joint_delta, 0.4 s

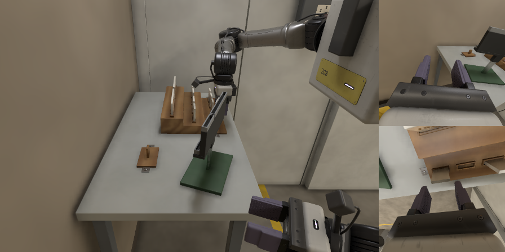R joints 74 47 -90 129 75 -88 82, 381 -169 92, 0 0 -100, 0 -100 0, 53. L joints -30 37 20 131 82 -16 141, 400 367 143, 94 -35 1, -35 -94 0, 48. Torso joints 321. Base. Camera 523 624 474, -3 -87 -50, -100 2 2

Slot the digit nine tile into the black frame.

R486498492493481509496500
